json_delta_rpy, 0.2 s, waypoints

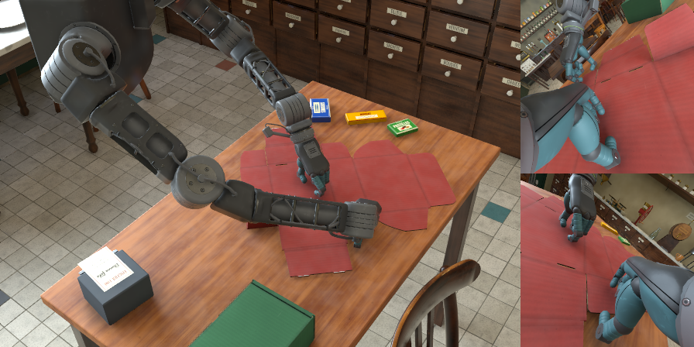R 625 -139 805, 3 17 -98, 17 97 18, 29, tips 14 16 108, 16 77 107, 6 44 74, -10 40 66. L 487 7 799, 2 0 -100, -63 77 -1, 29, tips 16 -16 107, 16 -76 108, 6 -44 74, -10 -40 66. Base. Camera 598 -1230 1914, -15 75 -65, 99 16 -5

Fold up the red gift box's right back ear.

{"right": {"position": {"x": -4.8, "y": 7.7, "z": 16.5}, "rotation": {"roll": 7.2, "pitch": -1.1, "yaw": -0.1}, "grip": 0.29, "thumb": {"thumb_x": 2.3, "thumb_y": 1.9, "thumb_z": -1.0}, "index": {"index_x": -0.1, "index_y": 0.0, "index_z": 0.0}, "middle": {"middle_x": 0.0, "middle_y": 0.0, "middle_z": -0.1}, "ring": {"ring_x": 0.1, "ring_y": 0.3, "ring_z": 0.1}}, "left": {"position": {"x": -7.5, "y": 3.9, "z": -17.0}, "rotation": {"roll": 0.5, "pitch": 0.7, "yaw": 0.2}, "grip": 0.35, "thumb": {"thumb_x": 2.0, "thumb_y": 3.5, "thumb_z": 0.1}, "index": {"index_x": -1.9, "index_y": -4.9, "index_z": 2.9}, "middle": {"middle_x": 0.0, "middle_y": 0.0, "middle_z": -0.1}, "ring": {"ring_x": 0.0, "ring_y": 0.0, "ring_z": -0.1}}, "base": {"forward": -0.2, "left": 0.1, "turn_left": 0.0}}
